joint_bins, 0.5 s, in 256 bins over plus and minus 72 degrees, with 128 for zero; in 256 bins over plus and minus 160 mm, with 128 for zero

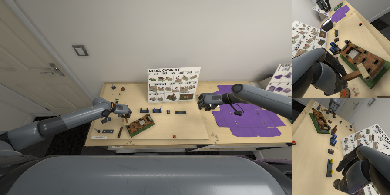R joints 7 92 -34 106 124 -42 -72, 433 -391 183, 1 0 -100, 42 91 0, 19, tips 17 29 124, 25 64 125, 6 65 125, -13 40 67. L joints 17 65 -56 119 70 -37 -31, 406 148 108, -1 -3 -100, -26 96 -2, 7, tips 16 -35 123, 24 -58 125, 6 -59 124, -14 -43 56. Torso joints 871. Base. Head 0 56. Camera 122 0 773, 56 0 -83, 0 -100 0

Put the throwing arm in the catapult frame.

128 128 128 128 128 128 128 49 128 128 128 128 128 128 128 128 128 128 128 128 152 107 118 111 157 96 77 0 128 128 128 128 128 128 128 128 128 128 128 128 128 128 128 128 128 128
